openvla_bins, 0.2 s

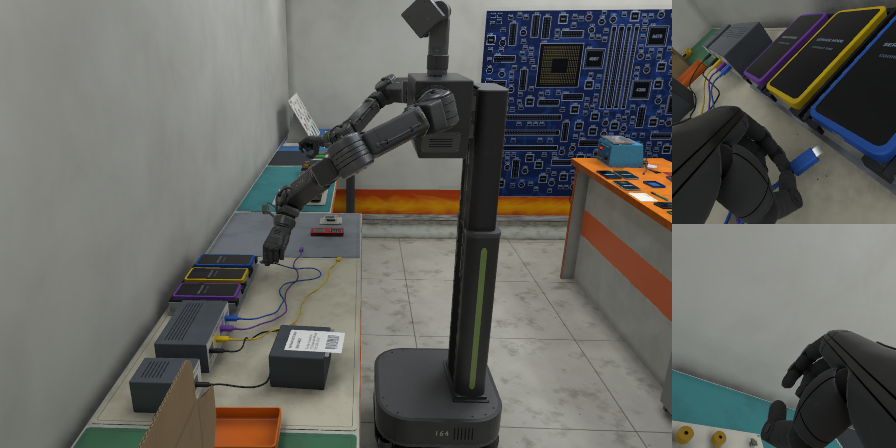R -124 -270 2151, -49 72 50, -72 -65 23, 7, tips 15 25 91, 15 53 92, 6 37 62, -8 34 55, -18 33 50. L -189 119 1569, -10 92 37, 30 -33 89, 0, tips 15 -31 90, 16 -43 91, 6 -38 53, -9 -36 48, -19 -35 43. Base. Camera 681, -1 -94 -34

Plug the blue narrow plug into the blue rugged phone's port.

128 128 128 128 128 128 23 128 128 128 128 128 128 128 128 128 128 128 128 128 128 128 126 127 131 124 110 115 0 128 127 128 128 129 128 128 128 128 128 128 128 128 128 128 128 128 128
